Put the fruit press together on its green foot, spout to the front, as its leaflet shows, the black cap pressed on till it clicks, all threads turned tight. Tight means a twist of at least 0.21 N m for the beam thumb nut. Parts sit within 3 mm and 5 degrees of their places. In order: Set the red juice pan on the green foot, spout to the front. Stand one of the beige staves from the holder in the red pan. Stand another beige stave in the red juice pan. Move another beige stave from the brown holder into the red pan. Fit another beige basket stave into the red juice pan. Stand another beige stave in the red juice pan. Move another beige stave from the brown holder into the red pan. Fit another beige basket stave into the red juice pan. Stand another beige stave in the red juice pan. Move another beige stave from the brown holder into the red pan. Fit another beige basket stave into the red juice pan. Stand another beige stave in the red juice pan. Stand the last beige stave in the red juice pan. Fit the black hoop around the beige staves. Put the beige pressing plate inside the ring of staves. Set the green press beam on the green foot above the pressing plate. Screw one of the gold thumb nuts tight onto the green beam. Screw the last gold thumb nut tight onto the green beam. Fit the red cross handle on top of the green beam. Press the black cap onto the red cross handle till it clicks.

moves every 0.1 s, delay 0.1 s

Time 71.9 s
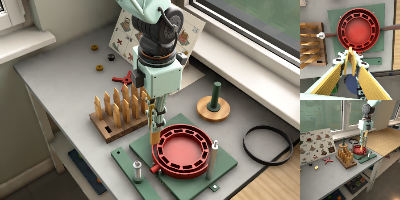C545 R504684410499600500534500406010e454507359

R535501508500537499500
R535503513500537499500
R536504516500538498500
R536505517500538498500
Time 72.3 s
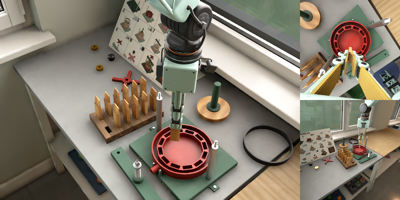C545 R519684414498600499478499403010e462513360

R534507517500536498500
R530509515501530498500
R524512512501524498500
R514514507501515498500
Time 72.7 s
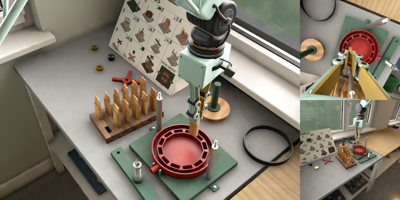C545 R534687421498600499432498427010e471522364

R507515504501507498500
R501510501501503498500
hold
hold
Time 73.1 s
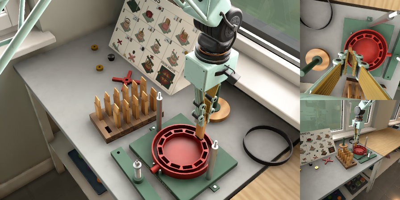C545 R538693423500600499421499438010e474527367

hold
R501507500
R501513500
R501516500
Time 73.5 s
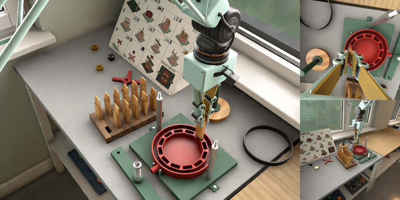C545 R538693423500600500421500439010e474527367

R500513500
R500508500501500500500
hold
hold
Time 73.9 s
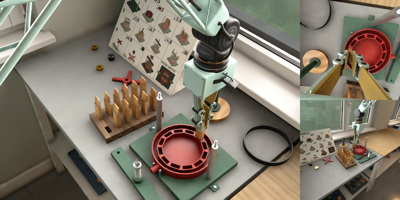C545 R538699423500600500421500438010e476530368

hold
R500500500
hold
hold
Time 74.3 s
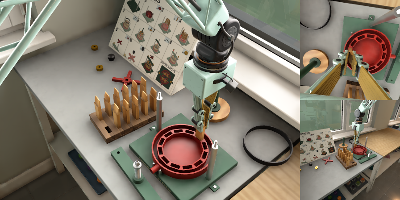C545 R538699423500600500421500438010e476530368

hold
R500500500500500500510
R500500500500500500507
hold
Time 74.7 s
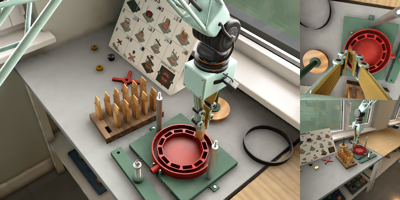C545 R538699423500600500421500438010e476530368

hold
R500496500
R500485500
R499473501
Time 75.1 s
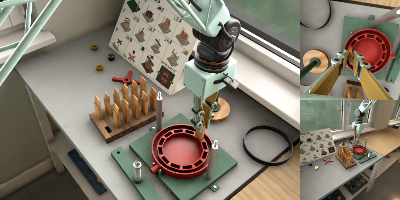C545 R538698423500600500421500439017e476530368

R497466501
R491465503
R477465507
R462465512499501500500
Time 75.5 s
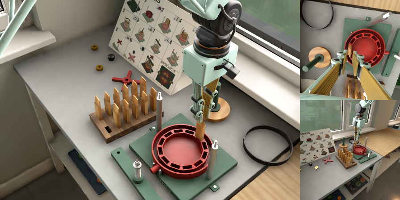C545 R537687423500600501421500438017e470522364

R452466516499502500500
R447469518499502501500
R443475518499502502500
R440483519499502502500
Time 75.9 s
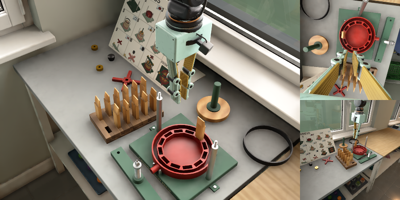C545 R518670430501600501420501440017e455510363

R438492520
R438501521500502502500
R439510520500502502500
R440519519500502502500
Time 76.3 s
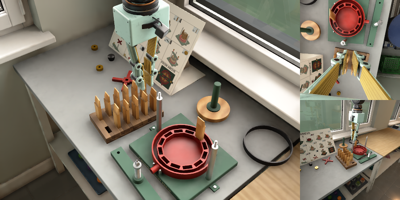C545 R491666438501600500418501443017e439503366

R442527519
R446532518500502502500
R452535516
R460534512501501502500
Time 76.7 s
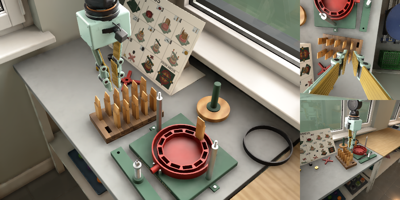C545 R467676445502600499416501445017e428505375

R474530508
R486522504
R495512502
hold
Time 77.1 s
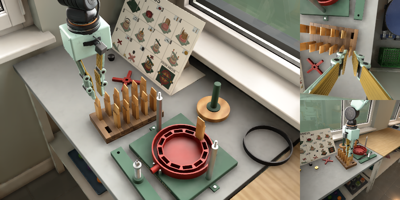C545 R455688449501600500416501446017e424510384

hold
hold
hold
R500514500
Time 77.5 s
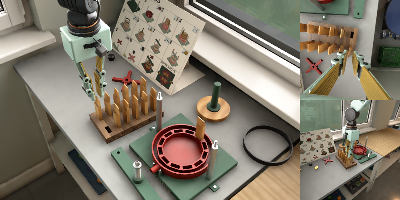C545 R454689449500600500416500446017e425510384

R500527500
R500533501
R499527500500501500500
R499516500
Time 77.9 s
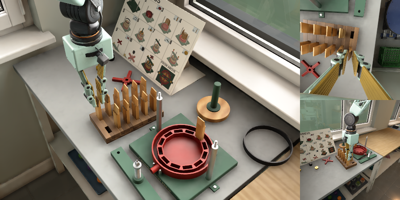C545 R454698449499600500416499446017e427516389

R500507500500500500483
hold
hold
hold
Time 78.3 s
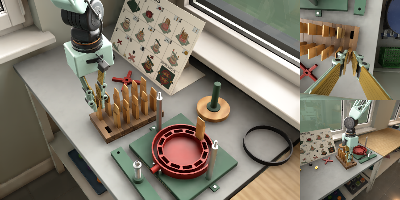C545 R454702449499600499416499446011e428519391

R500498500
R500488500
R500475500
R500460500
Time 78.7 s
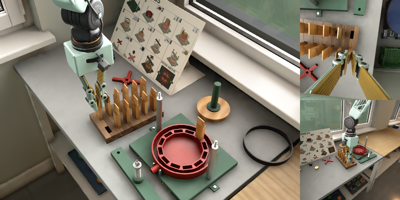C545 R454701449500600500416499446010e428517390

R502450499500498500500
R508447495500493500500
R515452490499486500500
R525463484499477501500
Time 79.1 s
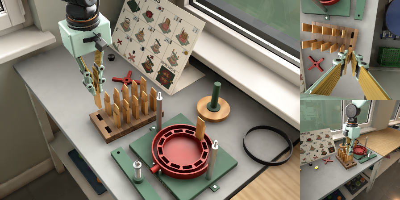C545 R455681448500600501418501442010e423506379

R532473480499470500500
R537484478499466500500
R537491477499465500500
R538494478499465499500
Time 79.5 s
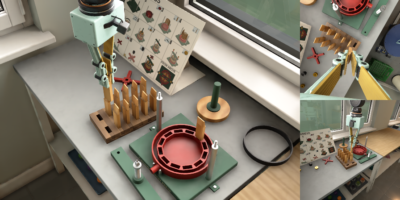C545 R468668440499600501449501414010e428500368

R537494479499466499500
R537495480499466498500
R538495481499465498500
R539495482500465499500
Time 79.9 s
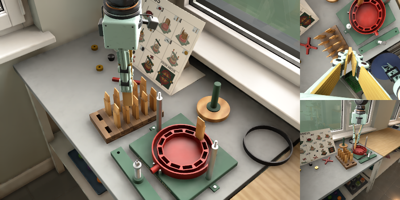C545 R482666433499600501492501400010e436499362

R539495483500465499500
R540495485500466499500
R540494486499466498500
R540495487499465498500
